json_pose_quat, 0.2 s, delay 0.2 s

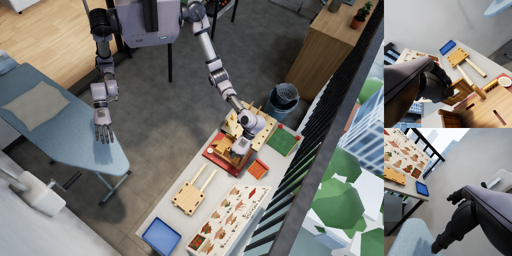R 419 -301 260, 39 -10 -91, 92 9 39, 96, tips 15 -12 123, 26 105 124, 5 106 125, -16 106 122, -40 102 103. L 631 317 170, 4 -4 -100, -59 80 -5, 0, tips 15 -40 124, 21 -56 126, 5 -55 125, -12 -42 56, -28 -40 51. Base. Camera 1121 -120 1381, -49 18 -85, 25 97 6
{"right": {"position": [0.419, -0.301, 0.260], "rotation": [0.183, 0.667, 0.715, 0.100], "gripper": 0.096, "thumb": [0.015, -0.012, 0.123], "index": [0.026, 0.105, 0.124], "middle": [0.005, 0.106, 0.125], "ring": [-0.016, 0.106, 0.122], "little": [-0.040, 0.102, 0.103]}, "left": {"position": [0.631, 0.317, 0.170], "rotation": [0.011, -0.312, 0.950, -0.023], "gripper": 0.000, "thumb": [0.015, -0.040, 0.124], "index": [0.021, -0.056, 0.126], "middle": [0.005, -0.055, 0.125], "ring": [-0.012, -0.042, 0.056], "little": [-0.028, -0.040, 0.051]}, "base": [0.000, 0.000, 0.000]}

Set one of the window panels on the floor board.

{"right": {"position": [0.418, -0.301, 0.260], "rotation": [0.182, 0.667, 0.715, 0.100]}, "left": {"position": [0.631, 0.317, 0.154], "rotation": [0.014, -0.311, 0.950, -0.023], "thumb": [0.020, -0.068, 0.110], "index": [0.020, -0.038, 0.118], "middle": [0.005, -0.042, 0.118], "ring": [-0.012, -0.043, 0.056], "little": [-0.027, -0.040, 0.051]}}
